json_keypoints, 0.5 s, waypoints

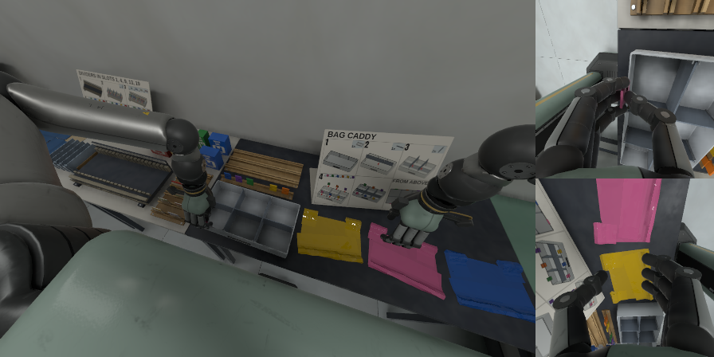R 400 -264 932, 0 0 -100, -100 0 0, 50, tips 0 -35 145, 23 33 146, 0 33 146, -23 33 146. L 282 290 861, -23 1 -97, 97 -4 -23, 0, tips 0 7 144, 23 -3 145, 0 -10 147, -23 -2 145. Base. Head 17 54. Camera 123 22 1424, 55 17 -82, 29 -96 0
{"right": {"points": [400.1, -263.9, 1052.3, 434.7, -264.3, 932.2, 365.0, -264.1, 932.4], "thumb": [0.0, -34.7, 144.9], "index": [23.0, 32.7, 146.4], "middle": [0.0, 32.7, 146.4], "ring": [-23.0, 32.7, 146.4]}, "left": {"points": [308.5, 288.7, 978.1, 291.3, 289.9, 859.0, 271.8, 290.8, 863.5], "thumb": [0.0, 7.2, 144.4], "index": [23.0, -2.6, 144.7], "middle": [0.0, -10.0, 147.1], "ring": [-23.0, -1.7, 144.6]}, "base": [0.0, 0.0, 0.000], "head": [0.299, 0.951]}

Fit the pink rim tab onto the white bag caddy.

{"right": {"points": [400.6, -263.9, 1052.1, 435.2, -264.3, 932.0, 365.4, -264.1, 932.2], "thumb": [0.0, -35.2, 144.3], "index": [23.0, 32.6, 146.6], "middle": [0.0, 32.6, 146.6], "ring": [-23.0, 32.6, 146.6]}, "left": {"points": [309.4, 288.7, 965.9, 292.3, 289.8, 846.7, 272.8, 290.7, 851.2], "thumb": [0.0, 1.4, 142.0], "index": [23.0, -1.6, 144.7], "middle": [0.0, -1.0, 143.1], "ring": [-23.0, -2.1, 144.8]}, "head": [0.296, 0.953]}
